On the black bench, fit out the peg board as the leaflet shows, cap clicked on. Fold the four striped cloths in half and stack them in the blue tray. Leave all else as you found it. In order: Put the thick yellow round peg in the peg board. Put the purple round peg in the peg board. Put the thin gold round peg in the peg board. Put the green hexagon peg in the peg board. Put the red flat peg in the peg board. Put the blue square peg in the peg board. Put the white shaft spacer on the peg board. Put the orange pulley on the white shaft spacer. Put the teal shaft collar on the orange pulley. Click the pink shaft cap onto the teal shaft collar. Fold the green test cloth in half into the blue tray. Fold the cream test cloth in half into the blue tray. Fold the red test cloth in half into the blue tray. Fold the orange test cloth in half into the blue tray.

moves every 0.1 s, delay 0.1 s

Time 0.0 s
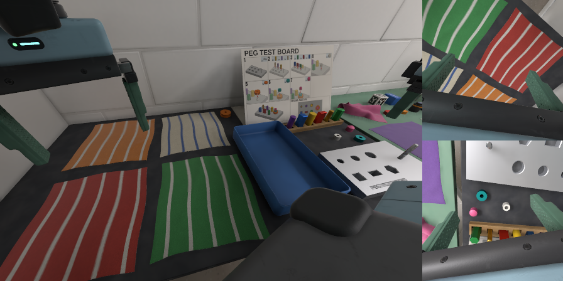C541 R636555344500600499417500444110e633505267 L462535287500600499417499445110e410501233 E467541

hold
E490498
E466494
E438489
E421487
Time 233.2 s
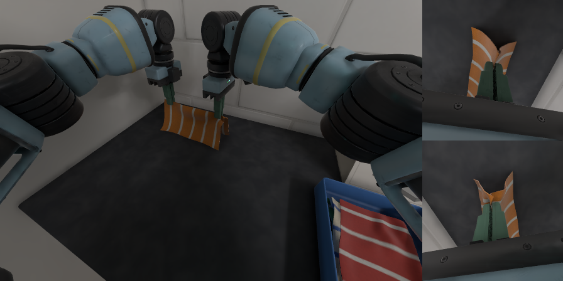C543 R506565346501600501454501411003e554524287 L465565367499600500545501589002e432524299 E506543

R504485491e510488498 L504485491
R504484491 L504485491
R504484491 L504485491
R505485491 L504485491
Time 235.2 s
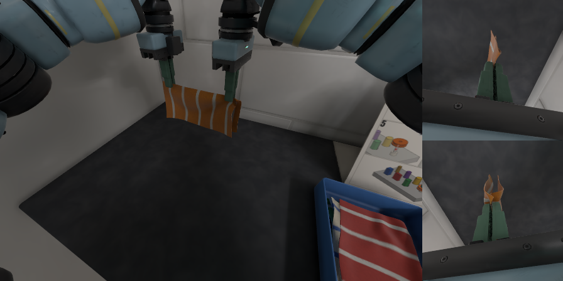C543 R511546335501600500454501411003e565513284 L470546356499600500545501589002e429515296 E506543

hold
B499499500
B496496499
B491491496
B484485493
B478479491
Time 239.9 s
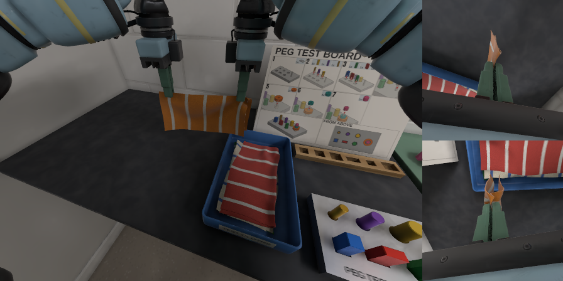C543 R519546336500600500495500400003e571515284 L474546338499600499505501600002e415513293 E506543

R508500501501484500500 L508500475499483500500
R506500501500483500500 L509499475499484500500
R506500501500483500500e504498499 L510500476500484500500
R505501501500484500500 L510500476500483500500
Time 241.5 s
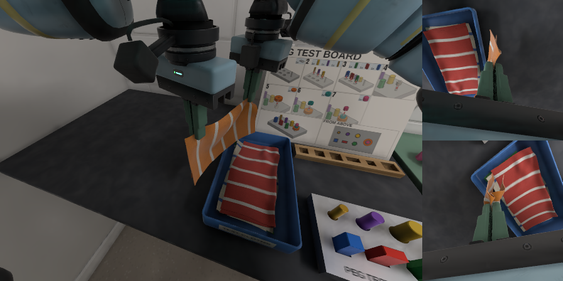C543 R523546335500600501581501441003e576516283 L496547298500600498419501559002e420501288 E506543

R497500495500484500500e502498499 L518501482500484500500e515500503
R497501496500486500500 L516501485500486500500e514499502
R497502497500488500500 L514502488500488500500e511497500
R496506498500490500500 L510505491500490499500e507502502
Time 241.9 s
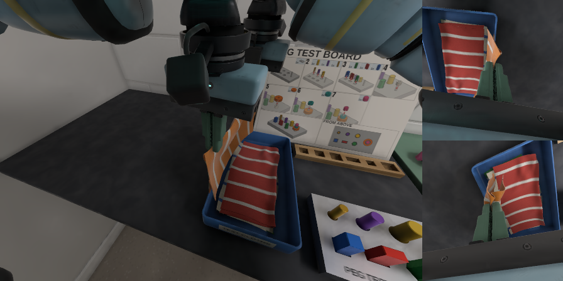C543 R522547333500600500591500459003e577515283 L503547292500600499409500540002e426500289 E506543

R495509499500492500500 L506509494499492499500e505507505
R494513501500494500500 L503513498499495500500e503512507
R494515502500496500500 L502515499500496500500e502511506
R496514501500497500500 L501513499500497500500
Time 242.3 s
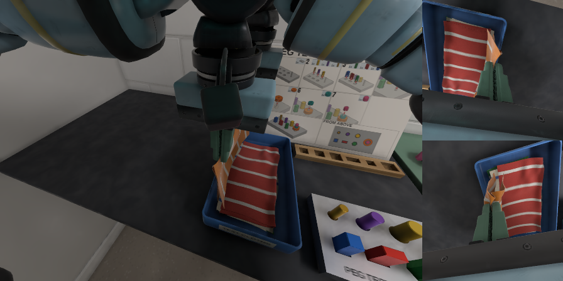C543 R520552333500600500595500468003e576518284 L505552290501600498405501532002e427504291 E506543

R497509501 L500509500500497500500
L500505500
R500502500500499500500
hold
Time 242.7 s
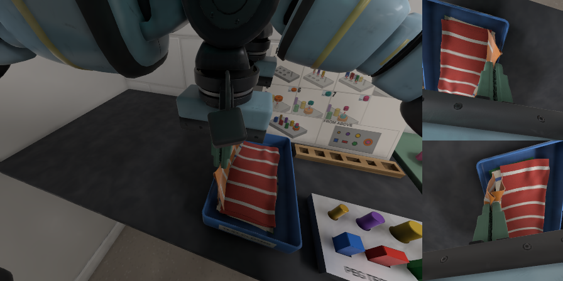C543 R519554334500600501595500470003e576519285 L505555290501600498404501529002e427505292 E506543

R500500500
hold
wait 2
R500503500 L499503500
R499506500 L498506501501500500500
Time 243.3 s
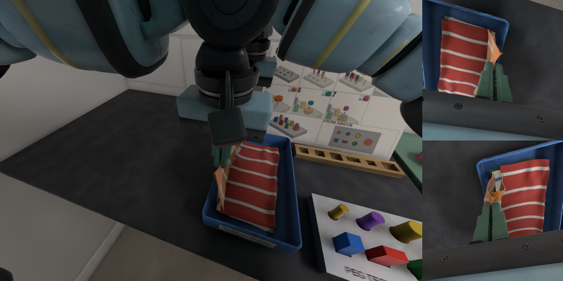C543 R519554334500600501596500471003e576520285 L505555290501600498404501529002e427506292 E506543

R498509501 L498509501
R498510501500501501500 L498511501
R500511500 L500511500
R502511499 L502510499
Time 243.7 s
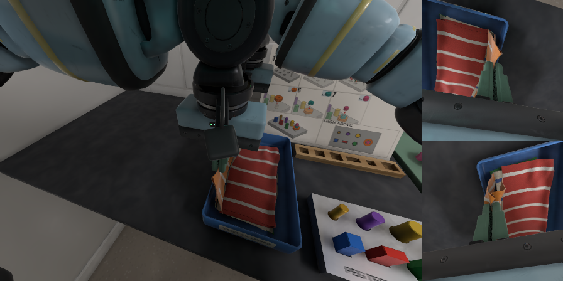C543 R518559334499600501595501470003e577522285 L504559290501600499404501529002e426508293 E506543

R505509498 L505509498
R507507498 L507508498
R509506497 L509506497
R510504497 L510503497
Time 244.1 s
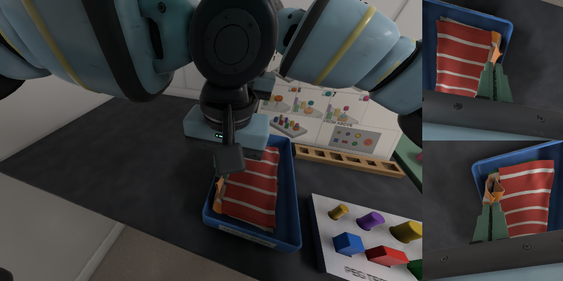C543 R521562333499600501595501470003e581524285 L507563289501600499404501530002e429509294 E506543

R510502497 L511502497
R511502497e512498496 L511502497
R511502496 L511502497
R511501496 L511502497
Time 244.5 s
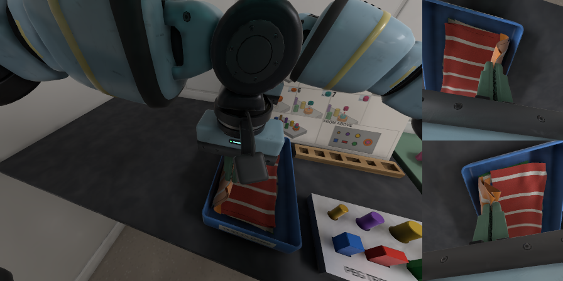C543 R526563332499600501595501470003e586525284 L512564288501600499404501530002e434509294 E506543

R510502496 L510502497
R510502497 L510502497
R509502497 L509501497
R508501498 L507501497
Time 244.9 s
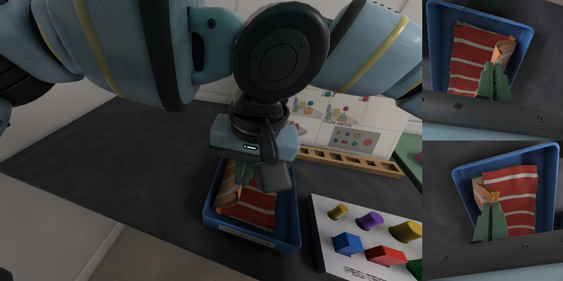C543 R530564330499600500595501470003e590526282 L516565286501600499404501529002e438509294 E506543

R504500499 L504501498
hold
R500500500
hold
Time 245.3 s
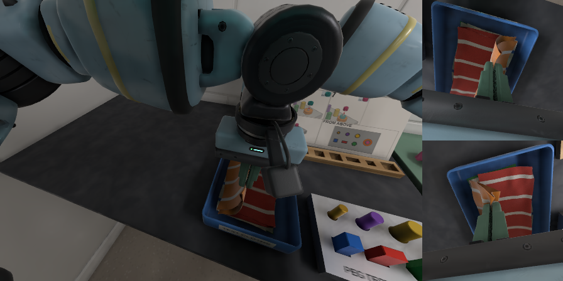C543 R531564330499600500595501470003e591526282 L517565286501600499404501529002e439509294 E506543

hold
hold
hold
R502502499501500499500 L502502500
R504505499 L504504499
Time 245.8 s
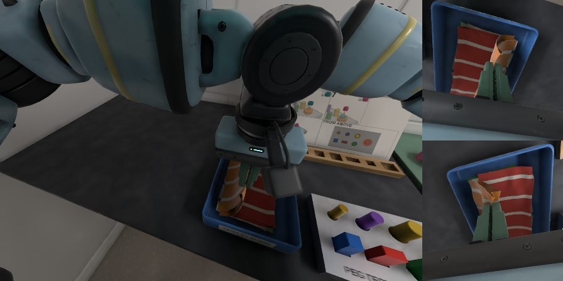C543 R531565330499600501595501470003e591526282 L517565286501600499404501529002e440510294 E506543

R505507498 L506506498
R506508498 L507508498
R507508498 L507508498
R507509498 L507508499
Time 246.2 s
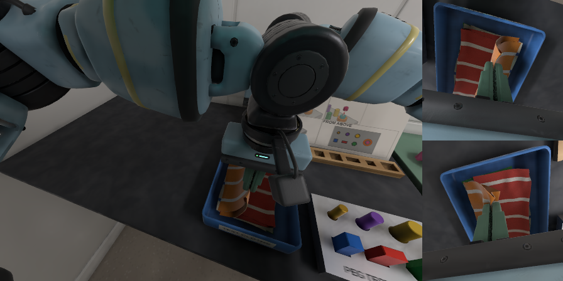C543 R534568329500600501595501470003e594528281 L520568285501600499404501529002e442511295 E506543

R507509497 L507508498e507500499
R507509497 L507509498
R508509498 L507509498
R508510498 L508510498
